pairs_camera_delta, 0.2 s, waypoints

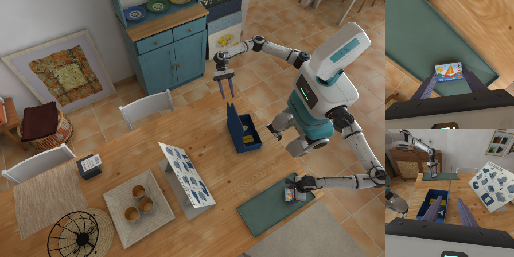R 227 -205 1451, 22 97 -4, -97 22 -8, 50. L 595 405 1385, 2 50 86, 17 -85 49, 81. Base. Camera 1429, -1 -50 -86

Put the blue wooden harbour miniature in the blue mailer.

L: position x=+0 y=+0 z=+0 rotation rx=+0.0 ry=+0.0 rz=+0.0 grip=-6 | base forward=+0 left=+0 turn_left=+0.0
